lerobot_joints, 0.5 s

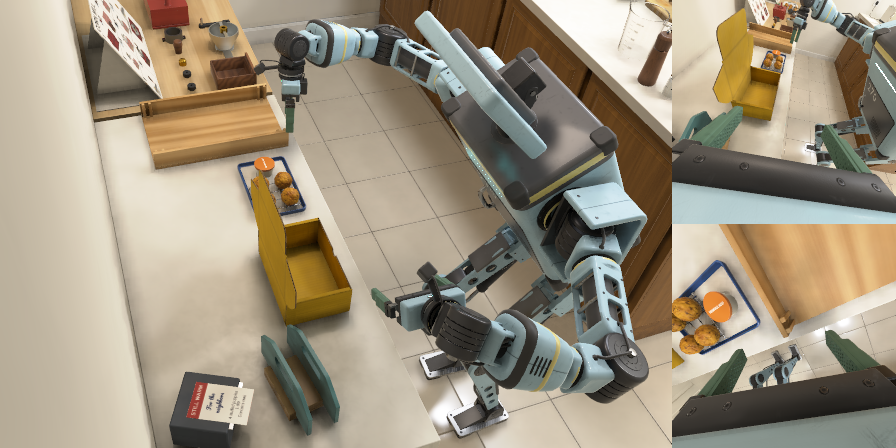R joints 93 76 -48 94 95 -97 33, 488 -481 92, 9 21 -97, -27 -94 -23, 110. L joints 125 67 -70 88 144 -85 -60, 507 293 286, 1 -87 -50, -100 0 -1, 110. Torso joints 339. Base. Camera 962 981 1283, -28 -63 -72, -94 34 6
{"right_j1.pos": 93.2, "right_j2.pos": 76.1, "right_j3.pos": -47.8, "right_j4.pos": 93.7, "right_j5.pos": 94.7, "right_j6.pos": -96.7, "right_j7.pos": 32.5, "right_grip.pos": 100, "left_j1.pos": 124.7, "left_j2.pos": 66.9, "left_j3.pos": -69.5, "left_j4.pos": 87.8, "left_j5.pos": 144.4, "left_j6.pos": -84.5, "left_j7.pos": -60.0, "left_grip.pos": 100, "t1.pos": 338.7, "forward.pos": 0.0, "left.pos": 0.0, "turn_left.pos": 0.0}

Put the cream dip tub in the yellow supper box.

{"right_j1.pos": 109.1, "right_j2.pos": 64.6, "right_j3.pos": -65.0, "right_j4.pos": 93.1, "right_j5.pos": 87.2, "right_j6.pos": -95.3, "right_j7.pos": 36.3, "right_grip.pos": 100, "left_j1.pos": 124.7, "left_j2.pos": 66.9, "left_j3.pos": -69.5, "left_j4.pos": 87.8, "left_j5.pos": 144.4, "left_j6.pos": -84.5, "left_j7.pos": -60.0, "left_grip.pos": 100, "t1.pos": 338.5, "forward.pos": 0.1, "left.pos": 0.1, "turn_left.pos": 0.0}
